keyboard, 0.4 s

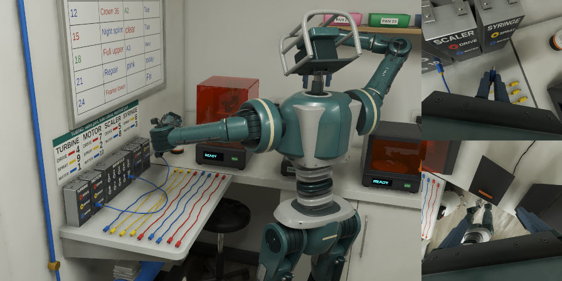R 461 346 1759, 0 100 0, 91 0 42, 110. L -219 663 1722, -34 86 38, 75 1 66, 12. Base. Camera 773, 1 33 95, 100 -2 0

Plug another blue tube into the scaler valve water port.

L> a31 f6 s32 q24 x12
